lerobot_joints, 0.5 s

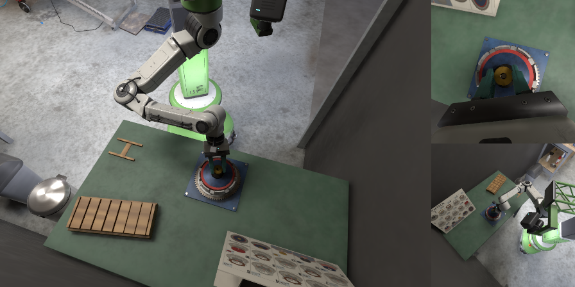R joints 73 69 -96 128 -139 81 61, 763 -48 114, 55 -5 -84, -11 -99 -1, 37. Torso joints 455. Base. Camera 1136 -158 970, -49 13 -86, 24 97 1
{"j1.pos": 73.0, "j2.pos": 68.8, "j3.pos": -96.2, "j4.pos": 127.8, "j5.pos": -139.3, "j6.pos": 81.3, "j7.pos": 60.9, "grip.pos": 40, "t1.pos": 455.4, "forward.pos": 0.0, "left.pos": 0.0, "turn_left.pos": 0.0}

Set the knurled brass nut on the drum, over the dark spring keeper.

{"j1.pos": 72.9, "j2.pos": 68.8, "j3.pos": -96.2, "j4.pos": 127.8, "j5.pos": -139.3, "j6.pos": 81.4, "j7.pos": 60.9, "grip.pos": 56, "t1.pos": 455.2, "forward.pos": 0.0, "left.pos": 0.0, "turn_left.pos": 0.0}
